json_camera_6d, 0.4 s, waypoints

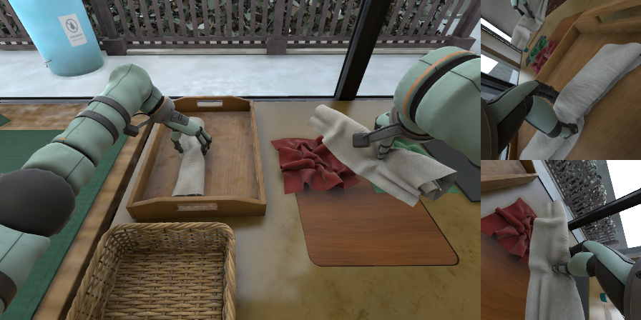R 259 -6 424, 26 72 65, 17 -69 70, 0, tips 18 45 103, 17 60 105, 5 41 107. L -125 -26 612, 0 65 76, -100 -1 1, 46, tips 12 -10 104, 18 -69 106, 3 -68 105. Base. Head 0 24. Camera 436, 0 -71 -70
{"right": {"position": [0.259, -0.006, 0.424], "rotation": [-0.952, 0.071, 0.299, 0.169, -0.691, 0.702], "gripper": 0.000, "thumb": [0.018, 0.045, 0.103], "index": [0.017, 0.060, 0.105], "middle": [0.005, 0.041, 0.107]}, "left": {"position": [-0.125, -0.026, 0.612], "rotation": [-0.012, 0.758, -0.652, -1.000, -0.009, 0.008], "gripper": 0.046, "thumb": [0.012, -0.010, 0.104], "index": [0.018, -0.069, 0.106], "middle": [0.003, -0.068, 0.105]}, "base": [0.000, 0.000, 0.000], "head": [0.000, 0.421]}

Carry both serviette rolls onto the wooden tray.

{"right": {"position": [0.259, -0.007, 0.423], "rotation": [-0.953, 0.077, 0.292, 0.159, -0.693, 0.704], "gripper": 0.000, "thumb": [0.014, 0.053, 0.100], "index": [0.017, 0.057, 0.104], "middle": [0.004, 0.033, 0.103]}, "left": {"position": [-0.125, -0.032, 0.603], "rotation": [-0.012, 0.759, -0.651, -1.000, -0.009, 0.008], "gripper": 0.046, "thumb": [0.012, -0.009, 0.104], "index": [0.018, -0.069, 0.106], "middle": [0.004, -0.068, 0.105]}, "base": [0.000, 0.000, 0.000], "head": [0.000, 0.421]}
